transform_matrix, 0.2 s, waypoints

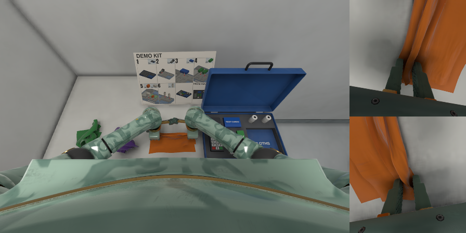R 342 -86 15, 0 -1 -100, 100 0 0, 18. L 337 96 14, 0 0 -100, -100 1 0, 17. Base. Head 0 63. Camera 84 0 734, 45 0 -89, 0 -100 0
right matrix: 0.002 1.000 0.003 0.342 1.000 -0.002 -0.008 -0.086 -0.008 0.003 -1.000 0.015; gripper: 0.018
left matrix: -0.006 -1.000 -0.004 0.337 -1.000 0.006 0.002 0.096 -0.002 0.004 -1.000 0.014; gripper: 0.017
base: 0.000 0.000 0.000
head: -0.001 1.100

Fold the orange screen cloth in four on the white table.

right matrix: 0.003 1.000 0.003 0.339 1.000 -0.003 -0.006 -0.085 -0.006 0.003 -1.000 0.011; gripper: 0.026
left matrix: -0.006 -1.000 -0.005 0.337 -1.000 0.006 0.010 0.098 -0.010 0.005 -1.000 0.013; gripper: 0.025
base: 0.000 0.000 -0.001
